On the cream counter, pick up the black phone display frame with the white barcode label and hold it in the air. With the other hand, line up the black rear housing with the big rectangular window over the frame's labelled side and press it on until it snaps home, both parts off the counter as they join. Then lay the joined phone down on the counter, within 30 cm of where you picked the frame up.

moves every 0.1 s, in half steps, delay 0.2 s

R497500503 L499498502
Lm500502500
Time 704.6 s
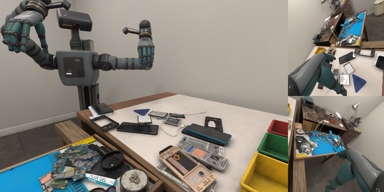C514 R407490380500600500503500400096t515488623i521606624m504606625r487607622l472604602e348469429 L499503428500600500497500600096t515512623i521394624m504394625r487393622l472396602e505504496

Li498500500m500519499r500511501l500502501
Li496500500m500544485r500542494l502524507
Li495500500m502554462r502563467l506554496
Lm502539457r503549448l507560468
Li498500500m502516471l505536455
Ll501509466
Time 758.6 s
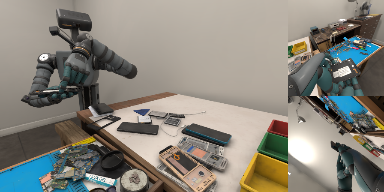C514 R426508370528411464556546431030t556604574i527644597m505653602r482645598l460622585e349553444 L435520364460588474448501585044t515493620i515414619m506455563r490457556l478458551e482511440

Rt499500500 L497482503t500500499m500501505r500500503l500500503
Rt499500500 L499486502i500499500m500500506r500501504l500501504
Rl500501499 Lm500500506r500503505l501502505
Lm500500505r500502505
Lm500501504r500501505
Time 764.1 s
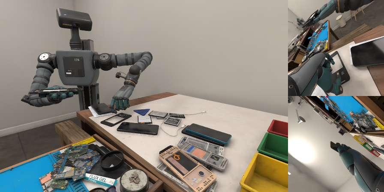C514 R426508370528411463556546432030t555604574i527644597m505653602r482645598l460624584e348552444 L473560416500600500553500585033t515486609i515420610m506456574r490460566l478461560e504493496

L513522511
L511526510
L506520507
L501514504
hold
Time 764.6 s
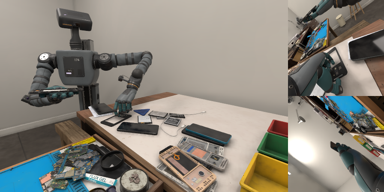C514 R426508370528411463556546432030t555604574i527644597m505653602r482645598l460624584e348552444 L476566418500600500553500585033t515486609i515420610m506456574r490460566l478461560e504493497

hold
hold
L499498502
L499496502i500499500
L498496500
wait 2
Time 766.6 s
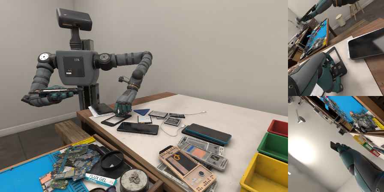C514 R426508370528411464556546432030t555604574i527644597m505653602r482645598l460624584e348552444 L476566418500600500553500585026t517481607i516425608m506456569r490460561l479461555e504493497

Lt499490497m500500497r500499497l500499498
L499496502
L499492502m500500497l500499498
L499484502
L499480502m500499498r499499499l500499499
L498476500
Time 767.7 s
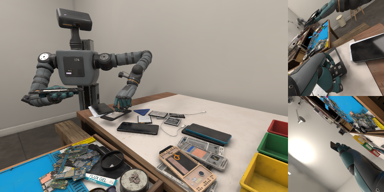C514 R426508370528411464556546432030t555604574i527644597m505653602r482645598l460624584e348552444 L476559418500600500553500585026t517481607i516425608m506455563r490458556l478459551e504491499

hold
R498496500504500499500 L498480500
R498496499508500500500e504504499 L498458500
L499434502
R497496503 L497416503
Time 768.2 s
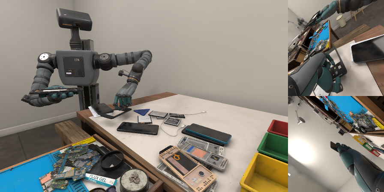C514 R426508369528413461556548433030t555604574i527644597m505653602r482645598l460624584e349552444 L477555418500600500553500585026t517481607i516425608m506455563r490458556l478459551e504490500

L497410503
L498410500
L498410499
L493412496500502500500
L486416485500506500500
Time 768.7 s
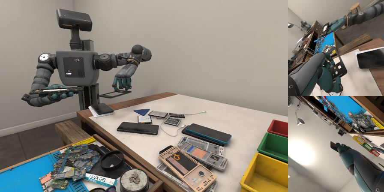C514 R426508369529413460556549433030t555604574i527644597m505653602r482645598l460624584e349552444 L476533418500600500552500585026t516481607i516425608m506455563r490458556l478459551e503489502

L481420472500508500500
L472436460502510501500e497578361
L463452449502514500500e475558354
L454464437500518498500
L445476427500520500500
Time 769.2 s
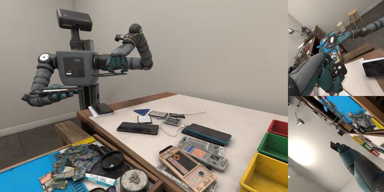C514 R426508369529413460556549433030t555604574i527644597m505653602r482645598l460624584e349552444 L472512410499600500559501581026t516481607i516425608m506455563r490458556l478459551e504503481

L441488420500522500500
L441496418500524498500
L442500422500524498500
L445502425498520500500
L450506432498518500500
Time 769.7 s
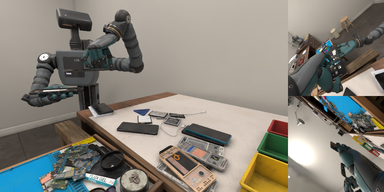C514 R426508369528413460556549433030t555604574i527644597m505653602r482645598l460624584e349552444 L455508386500600502576499565026t516481607i516425608m506455563r490458556l478459551e487504444

L456510437498518500500
L465520449498514500500
L475534467498510499500
L488538482
L495534495
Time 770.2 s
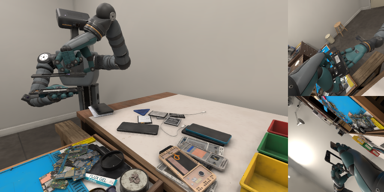C514 R426508369528413460556549433030t555604574i527644597m505653602r482645598l460624584e349552444 L445511370499600502584499554026t516481607i516425608m506455563r490458556l478459551e474499434

L497522503
hold
L499500502
hold
hold
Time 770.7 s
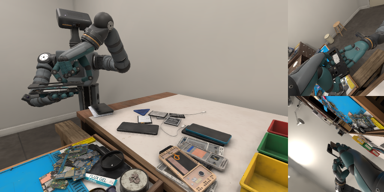C514 R426508369529413460556549433030t555604574i527644597m505653602r482645598l460624584e349552444 L444518369500600501585500553026t516481607i516425608m506455563r490458556l478459551e474503433

hold
hold
hold
R497496503
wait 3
L495506505499504502500
L493514506497506503500t498490497i502512496r500499499
L495514505
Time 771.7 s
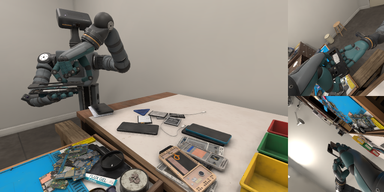C514 R426508369529413460556549433030t555604574i527644597m505653602r482645598l460624584e349552444 L444518369499600501585500552026t516481607i516425608m506455563r490458556l478459551e474504434

L497508503498500500500
L499506502
L499506502
L499504502
L497504503
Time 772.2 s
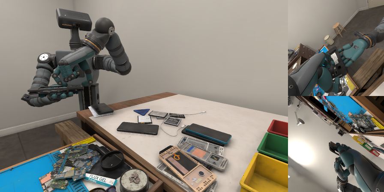C514 R426508369529413460556549433030t555604574i527644597m505653602r482645598l460624584e349552444 L444521369498600499586502551026t514482607i516425608m506455563r490457556l478459551e475506434

hold
Rt502500500 Lt502490497
Rt503499500
Rt500501500
Lt500492498i501509497
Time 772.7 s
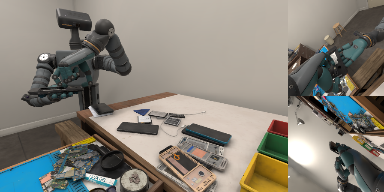C514 R426508369529413460556549433030t557604574i527644597m505653602r482645597l460624584e349552444 L444522369498600499586502551026t515482607i516426608m506455563r490457556l478459551e475507434

Rt498501500 Lt500497499i501503499
Rt499500500 Lt499500500i500499500
Rr500501500 Lt499501500i500498500
Lt499503501i499498500
Lt500506504i499495503m500501503r500501502l500501502
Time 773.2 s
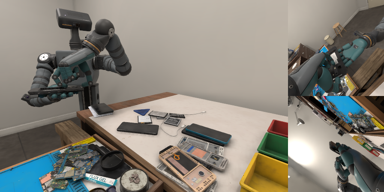C514 R426508369529413460556549433030t555604574i527644597m505653602r482645597l460624584e349552444 L444522369498600499586502551027t515482607i517425608m506455563r490457556l478459551e475507434

Rt499500501 Lt500504503i499495503m500501506r500502506l501503503
Rr500500499 Lm500500506r500501504l500502505
Lm500500506
Rr500499501 Lm500500505r500502503l501501503
Lr500502504l501500502
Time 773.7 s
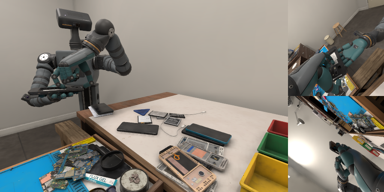C514 R426508369529413460556549433030t555604575i527644597m505653602r482646597l460624584e349552444 L444522369498600499586502551035t515487611i515419611m506456569r490459560l478461555e475507434

Lm500500502l501500502
Rt501500500 Lr500500502
Ll500500501
L499496502r500499501
Rt501500500 L499494502r500499501l500499501
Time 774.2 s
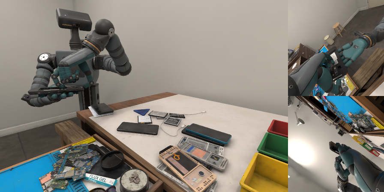C514 R426508369529413460556549433030t556604575i527644597m505653602r482645597l460624584e349552444 L444522369498600499586502551034t515487611i515419611m506456574r490461565l479462558e475507434

L499490504
Rt501500500 L497486505
Rt499500500 L497488503
L497492503
Rt499501500 L499494502
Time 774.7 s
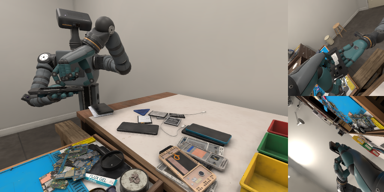C514 R426508369529413460556549433030t557603574i527644597m505653602r482645597l460624584e349552444 L444520369498600499586502551034t515487611i515419611m506456574r490460566l479461559e475506434

hold
hold
Rt501500500 L494498501t501501501i500499502
Rt499500500 L489494498t500506508i499493510
Rt500499500 L487492497t501509513i500489514
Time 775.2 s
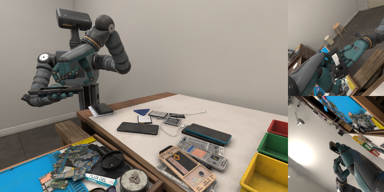C514 R426508369529413460556549433030t556604574i527644597m505653602r482645597l460624584e349552444 L444519369498600499586502551035t515487611i515419612m506456574r490460566l479461560e474505434

Rt497501500 L485490496498498499500t499515511i500486510
Rt499500500 L485490496t499517505i501486503
L485488496t501511500
Rt502499500 L484488494t500506499
Rt499501500 L482490494
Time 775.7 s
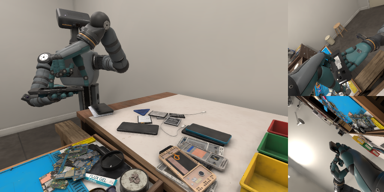C514 R426508369529413460556549433029t555604574i527644597m505653602r482645597l460624584e349552444 L441517367499600498586502552065t514507624i515398625m506456574r490460566l479461560e472503432

Rt500500501 L483490496498498499500
Rt499500500 L485488496
L485490496
L482492494t501500500
Rt499501500 L482492494498498500500
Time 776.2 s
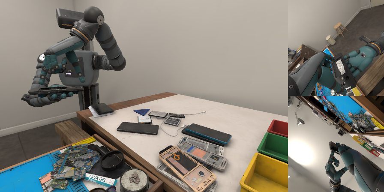C514 R426508369529413460556549433030t555604574i527644597m505653602r482645597l460624584e349552444 L437514364499600498585502553069t514511624i515396624m506456574r490460566l479461560e469501430

Rt500501500 L485494496
L491502498
Rt501500500 L496506501
L497506503
Rt501499500
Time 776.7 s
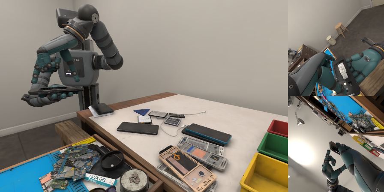C514 R426508369529413460556549433029t555604574i527644597m505653602r482645597l460624584e349552444 L433513362499600497585502553069t515510624i515396624m506456574r490460566l479461560e466499429

Rt499500500
L499498504
hold
Rt499500501
hold
hold
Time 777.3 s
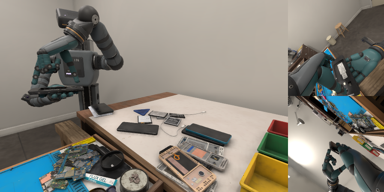C514 R426508369529413460556549433030t555604574i527644597m505653602r482645597l460624584e349552444 L433514362499600497585503553069t515510624i515396624m506456574r490460566l479461560e466500429

hold
Rt501500500
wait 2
Rt501500500
hold
Rt501500500
Rt499500500
hold
Rt499500500
hold
Rt499501500
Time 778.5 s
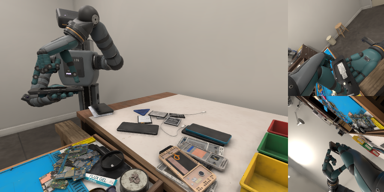C514 R426508369529413460556549433030t555604574i527644597m505653602r482645597l460624584e349552444 L433514362499600497585503553069t515510624i515396624m506456574r490460566l479461560e466500429

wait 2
Rt501500500
hold
Rt499500500
Rt497501500
hold
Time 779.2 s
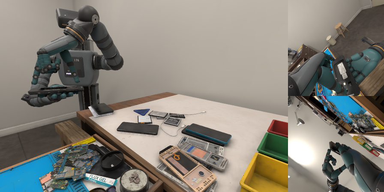C514 R426508369529413460556549433030t557604574i527644597m505653602r482645597l460624584e349552444 L433514362499600497585503553069t515510624i515396624m506456574r490460566l479461560e466500429

Rt499500500
Rt501499500
Rt502499500 L497504505500504500500
L497510505502512501500
Rt502499500 L497514505502514501500
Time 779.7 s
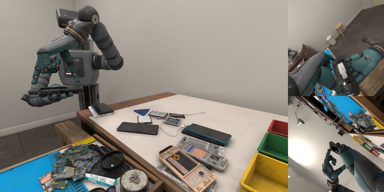C514 R426508369529413460556549433029t554604574i527644597m505653602r482645597l460624584e349552444 L433514362499600497585503553069t515510624i515396624m506456574r490460566l479461560e466500429

L497514505
R499496504t502499501 L497512505
R499492504t503499501 L497510503
L497506503500498500500
R497492503t498501500l500499501 L498504500500494500500
